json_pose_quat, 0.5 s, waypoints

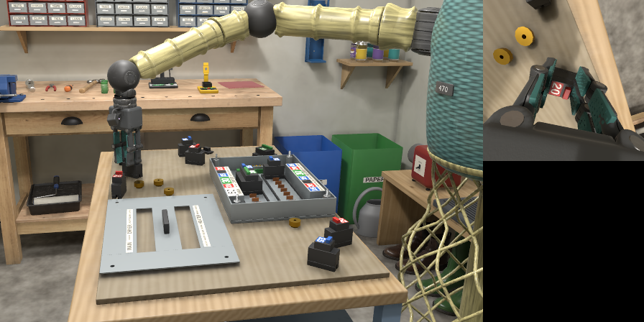R 913 -424 78, 0 0 -100, 62 -78 0, 33. Base. Camera 1054 1020 528, -30 -90 -31, -95 31 2
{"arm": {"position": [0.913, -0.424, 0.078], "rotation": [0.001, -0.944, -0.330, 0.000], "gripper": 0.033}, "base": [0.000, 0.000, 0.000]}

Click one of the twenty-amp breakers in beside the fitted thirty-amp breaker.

{"arm": {"position": [0.913, -0.424, 0.126], "rotation": [0.000, -0.944, -0.330, 0.000], "gripper": 0.023}}
